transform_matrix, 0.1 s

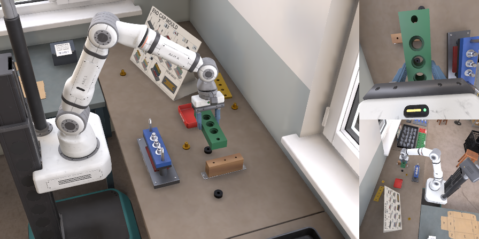R 538 -191 917, 0 -16 -99, -100 1 0, 58. Base. Camera 69 -1370 2015, 22 73 -65, 96 -29 0
matrix: -0.009 -1.000 0.002 0.538 -0.986 0.008 -0.164 -0.191 0.164 -0.004 -0.986 0.917; gripper: 0.058
base: 0.000 0.000 0.000

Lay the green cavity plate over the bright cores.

matrix: 0.001 -1.000 -0.007 0.487 -0.986 0.000 -0.170 -0.174 0.170 0.007 -0.985 0.935; gripper: 0.048
